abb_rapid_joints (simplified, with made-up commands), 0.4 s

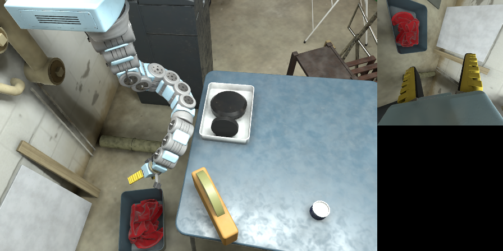R joints 61 -1 -29 29 -99 -30 -33, 159 -318 647, -62 -21 -76, -58 -52 62, 92. Torso joints 134. Camera 607 -733 1888, -19 49 -85, 98 19 -11
MoveAbsJ [61.0,-1.4,-29.0,29.0,-99.0,-29.9,-33.3], v10, fine, tool0;
g_MoveTo 91.9;
Set_torso [134.0];

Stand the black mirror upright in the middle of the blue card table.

MoveAbsJ [40.8,0.9,-31.9,32.0,-109.1,-33.0,-27.2], v300, fine, tool0;
